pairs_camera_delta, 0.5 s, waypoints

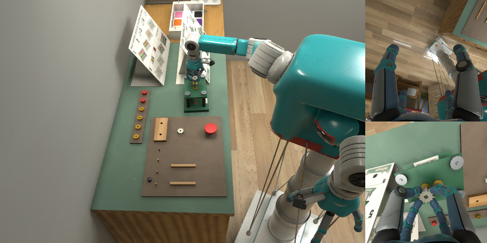R 62 -223 1496, 7 63 77, -87 41 -26, 25, tips 0 -19 122, 19 0 123, 0 19 123, -19 0 122. L 314 204 662, 6 63 77, -87 -34 35, 126, tips 0 73 123, 73 0 123, 0 -73 123, -73 0 123. Base. Camera 1165, -6 -63 -77

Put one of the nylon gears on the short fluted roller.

R: position x=+0 y=+6 z=+9 grip=-15 thumb thumb_x=+0 thumb_y=+12 thumb_z=-6 index index_x=-18 index_y=+0 index_z=-9 middle middle_x=+0 middle_y=-19 middle_z=-9 ring ring_x=+18 ring_y=+0 ring_z=-9 | L: position x=+0 y=+0 z=+0 | base forward=+0 left=+0 turn_left=+0.0
